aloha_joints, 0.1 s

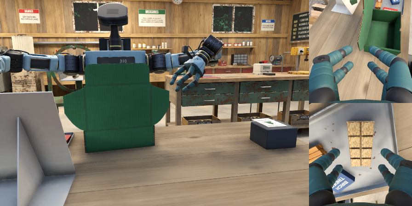R joints 106 61 -117 69 -78 81 -64, 520 -466 55, -2 1 -100, -36 -93 0, 76, tips 19 -46 131, 19 46 131, -19 46 131, -19 -46 131. L joints 111 70 -102 96 -47 63 -146, 529 224 225, 26 -70 -66, -95 -29 -7, 29, tips 18 23 131, 19 -23 131, -19 -23 131, -19 23 131. Torso joints 604. Base. Camera 1383 -17 334, -97 17 -20, 17 99 -1
[1.944, 1.216, -1.786, 1.670, -0.812, 1.096, -2.546, 0.26, 0.018, 0.023, 0.131, 0.019, -0.023, 0.131, -0.019, -0.023, 0.131, -0.019, 0.023, 0.131, 1.843, 1.072, -2.045, 1.202, -1.354, 1.421, -1.121, 0.68, 0.019, -0.046, 0.131, 0.019, 0.046, 0.131, -0.019, 0.046, 0.131, -0.019, -0.046, 0.131, 0.604, 0.000, 0.000, 0.000]

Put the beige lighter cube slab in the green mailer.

[1.910, 1.143, -1.806, 1.551, -0.727, 1.092, -2.718, 0.26, 0.018, 0.023, 0.131, 0.019, -0.023, 0.131, -0.019, -0.023, 0.131, -0.019, 0.023, 0.131, 1.884, 1.067, -2.105, 1.213, -1.331, 1.403, -1.118, 0.69, 0.019, -0.047, 0.131, 0.019, 0.046, 0.131, -0.019, 0.046, 0.131, -0.019, -0.047, 0.131, 0.604, 0.000, 0.000, -0.001]
